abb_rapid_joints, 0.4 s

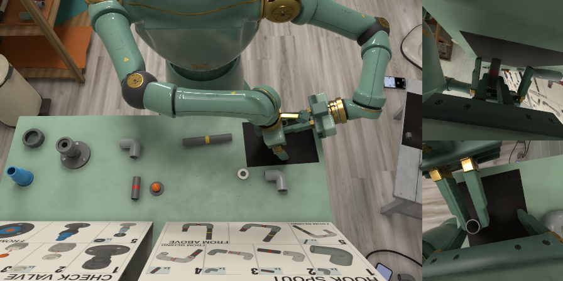R joints 112 -18 -85 67 -115 87 -37, 500 242 16, -3 37 -93, 100 10 0, 105. L joints 19 67 7 117 154 -81 -47, 476 255 48, 10 -92 -37, 100 9 5, 19. Torso joints 83. Base. Camera 893 80 867, -41 -3 -91, -1 100 -3
T_ROB_R: MoveAbsJ [112.3,-18.1,-85.2,66.9,-115.0,86.8,-36.6], vmax, fine, tool0;
T_ROB_R: g_MoveTo 105.2;
T_ROB_L: MoveAbsJ [18.9,67.3,7.3,117.1,154.5,-81.5,-46.9], vmax, fine, tool0;
T_ROB_L: g_MoveTo 19.3;
Set_torso [83.1];
Set_base [0.0,0.0,0.0];

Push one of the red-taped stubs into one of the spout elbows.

T_ROB_R: MoveAbsJ [112.3,-18.2,-85.5,67.1,-115.5,86.6,-36.3], vmax, fine, tool0;
T_ROB_R: g_MoveTo 105.3;
T_ROB_L: MoveAbsJ [37.7,63.3,-6.5,108.4,152.5,-88.3,-42.1], vmax, fine, tool0;
T_ROB_L: g_MoveTo 0.2;
Set_torso [82.0];
Set_base [0.1,0.1,0.0];
